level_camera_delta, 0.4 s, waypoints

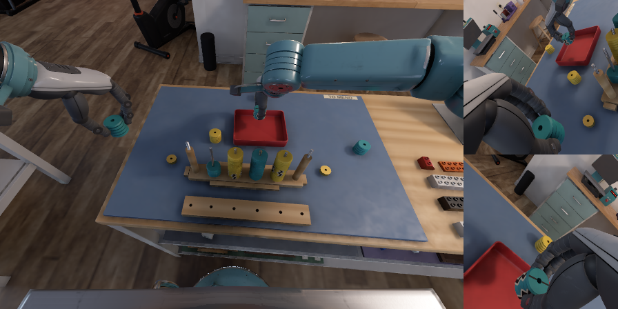R 85 386 416, 0 100 0, 8 0 100, 28, tips 15 25 124, 24 68 125, 6 67 125. L -231 274 258, 0 100 0, -57 0 -82, 28, tips 15 -26 124, 23 -68 125, 6 -69 125. Base. Head 0 56. Camera 473, 0 83 56, 100 0 0

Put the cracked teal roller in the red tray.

R500530500500500500486t502517495i499490498m500493498 L500500500500500500485t502482495i499508497m500511496 E500500
